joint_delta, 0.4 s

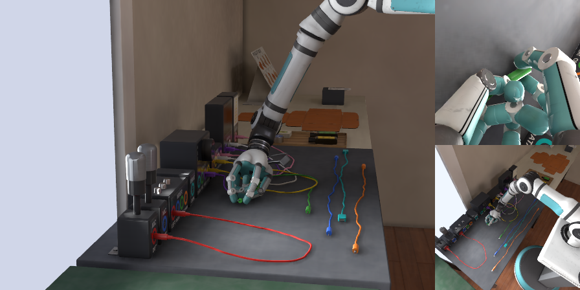R joints 11 77 76 -113 -51 108, 659 70 1, 15 70 -70, 98 2 22, 21, tips 0 12 126, 25 -8 146, 15 21 147, 14 -10 105, 22 8 82. Torso joints 813. Base. Camera 407 1730 519, 18 -96 -21, -98 -19 0

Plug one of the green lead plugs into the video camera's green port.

R500502498501499500506t500515474i487505500m494492500r498493488l498498512 B500500500
